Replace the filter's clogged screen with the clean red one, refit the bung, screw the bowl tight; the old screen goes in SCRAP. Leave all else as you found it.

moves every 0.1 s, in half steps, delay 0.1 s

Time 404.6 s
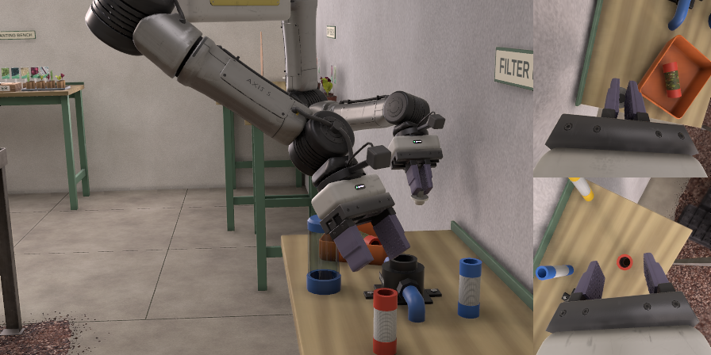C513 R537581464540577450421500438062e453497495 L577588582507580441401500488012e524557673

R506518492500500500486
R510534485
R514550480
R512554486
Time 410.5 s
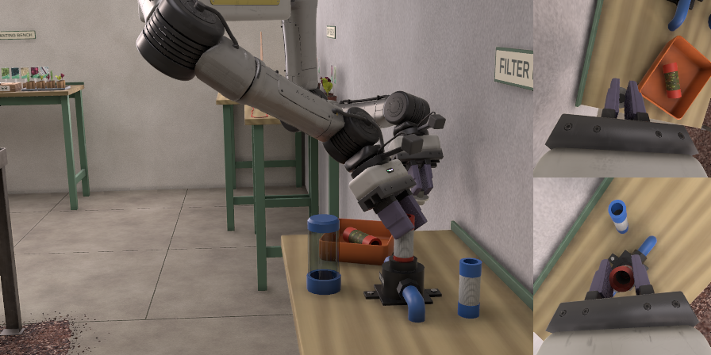C513 R556585508548577457433500426030e469507504 L577588582507580441401500488012e524557673

hold
R502500501
hold
R500498500500500500508 L501498498
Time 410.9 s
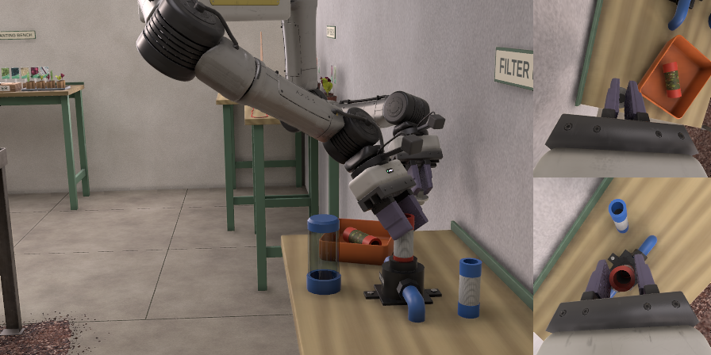C513 R557585509547577457433500426040e469507504 L577588582507580441401500488012e524557673

R498490499502500501500 L498496490500502500500
R499478502503500503500 L492492478500506500500
R500458500505500507500 L485486456497514500500
R497446500509500511528 L477480437497520500500
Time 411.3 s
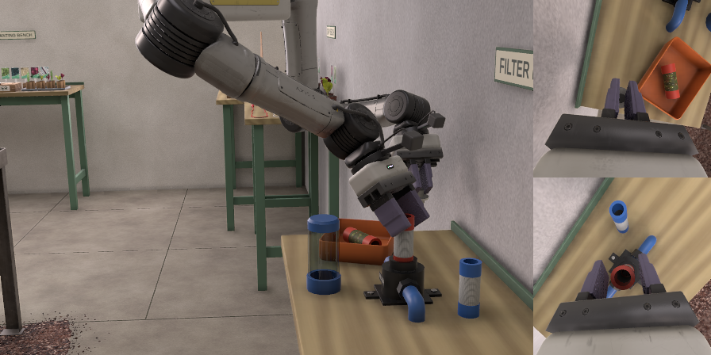C513 R556583509547578458433500426048e469506503 L577587580506580441401500490012e524557672

R488450505513502513500 L473472420496524499500
R472466508514502517500 L468468411494528500500e536494439
R455488517519502521500 L465468408494530500500e540490434
R441502521523504522500 L468468408494530500500
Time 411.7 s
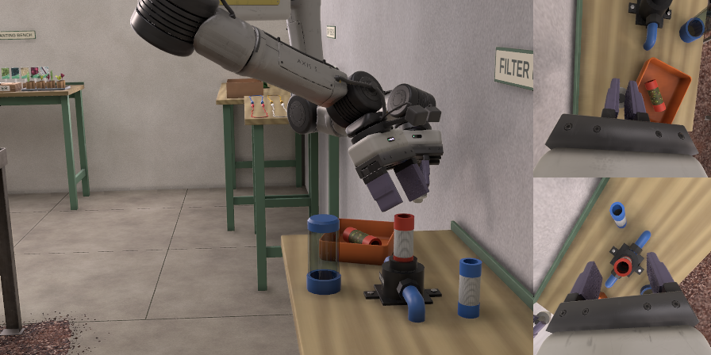C513 R553573510538585464432500426075e468497499 L571581563495578438400500508012e530556660

R431512523525504526500 L465468408496530502500
R428514523525504526500 L465466408496530502500
R431512523526504525500 L467466409496530502500
R431512523526504525500 L467468409496530502500
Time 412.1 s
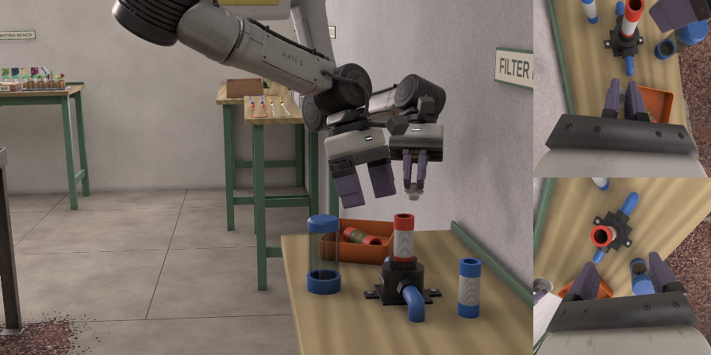C513 R539574515521596480430500428076e462494496 L564574543480576438405500530012e537552643

R437510523523502522500 L465468408496530502500
R448508519519502518500 L467466409495530503500
R463506513513502513500e488492495 L470470415496528502500
R478504508508500509500 L472476424496524502500
